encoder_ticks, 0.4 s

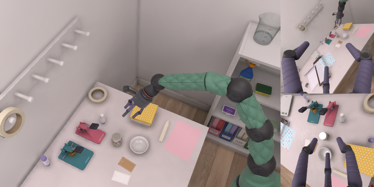R joints 50 11 9 84 27 39 110, 493 -630 209, 61 -1 -80, -2 -100 -1, 60. L joints -7 -9 14 100 56 62 77, 458 23 494, 24 -92 -29, -97 -21 -14, 102. Torso joints 86. Camera 697 34 1353, -21 -54 -81, -94 33 3
2612,2178,2152,3009,2351,2488,3294,60,1973,1945,2210,3183,2690,2752,2921,102,86

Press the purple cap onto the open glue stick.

2569,2324,2161,2911,2127,2303,3445,53,1974,1945,2210,3183,2690,2753,2921,102,86
